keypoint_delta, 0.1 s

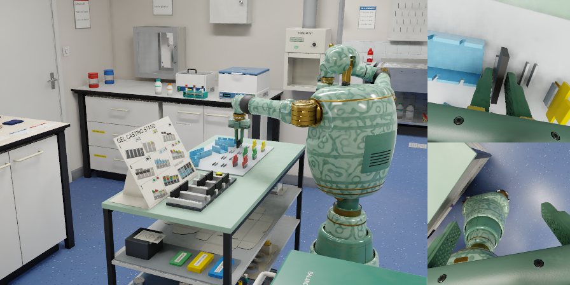R 598 505 2465, 0 100 0, 86 0 50, 110. L 138 696 2456, 0 100 1, 91 0 -41, 18. Base. Camera 741, 0 28 96, 100 0 0

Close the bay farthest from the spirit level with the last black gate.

R500500500 L500499500483501508516501493 B500500500
